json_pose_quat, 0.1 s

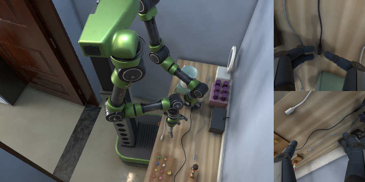R 307 -200 954, 28 6 -96, 52 83 21, 122, tips 0 -70 146, 12 69 147, -12 69 147. L 394 11 848, 16 -2 -99, -98 13 -17, 23, tips 0 20 129, 12 -19 131, -12 -19 131. Base. Camera 282 -830 2318, -17 53 -83, 98 16 -10
{"right": {"position": [0.307, -0.200, 0.954], "rotation": [0.129, 0.285, 0.947, 0.071], "gripper": 0.122, "thumb": [0.000, -0.070, 0.146], "index": [0.012, 0.069, 0.147], "middle": [-0.012, 0.069, 0.147]}, "left": {"position": [0.394, 0.011, 0.848], "rotation": [0.055, -0.656, 0.750, -0.062], "gripper": 0.023, "thumb": [0.000, 0.020, 0.129], "index": [0.012, -0.019, 0.131], "middle": [-0.012, -0.019, 0.131]}, "base": [0.000, 0.000, 0.000]}

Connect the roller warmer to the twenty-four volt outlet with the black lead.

{"right": {"position": [0.308, -0.200, 0.954]}, "left": {"position": [0.397, 0.006, 0.819], "rotation": [0.048, -0.656, 0.751, -0.053], "thumb": [0.000, 0.020, 0.130], "index": [0.012, -0.020, 0.131], "middle": [-0.012, -0.020, 0.131]}}
